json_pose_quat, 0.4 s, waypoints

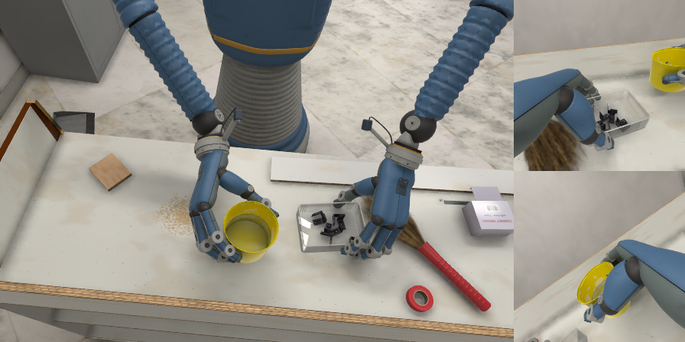R 951 77 127, 51 77 -38, 85 -51 11, 115, tips 27 -3 199, 36 139 200, 7 138 199, -22 136 194. L 854 326 39, 16 -43 -89, -98 -19 -9, 115, tips 27 -1 199, 37 -142 200, 7 -141 199, -22 -140 193. Camera 1263 98 936, -52 -3 -86, -14 99 5
{"right": {"position": [0.951, 0.077, 0.127], "rotation": [0.234, -0.706, -0.437, -0.506], "gripper": 0.115, "thumb": [0.027, -0.003, 0.199], "index": [0.036, 0.139, 0.200], "middle": [0.007, 0.138, 0.199], "ring": [-0.022, 0.136, 0.194]}, "left": {"position": [0.854, 0.326, 0.039], "rotation": [0.115, 0.744, -0.625, 0.207], "gripper": 0.115, "thumb": [0.027, -0.001, 0.199], "index": [0.037, -0.142, 0.200], "middle": [0.007, -0.141, 0.199], "ring": [-0.022, -0.140, 0.193]}}

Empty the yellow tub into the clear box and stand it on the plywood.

{"right": {"position": [0.925, 0.155, 0.137], "rotation": [0.142, -0.699, -0.512, -0.478], "gripper": 0.100, "thumb": [0.027, 0.018, 0.201], "index": [0.037, 0.124, 0.200], "middle": [0.007, 0.129, 0.198], "ring": [-0.022, 0.131, 0.194]}, "left": {"gripper": 0.100, "thumb": [0.025, -0.023, 0.200], "index": [0.037, -0.130, 0.200], "middle": [0.007, -0.134, 0.199], "ring": [-0.022, -0.136, 0.193]}}
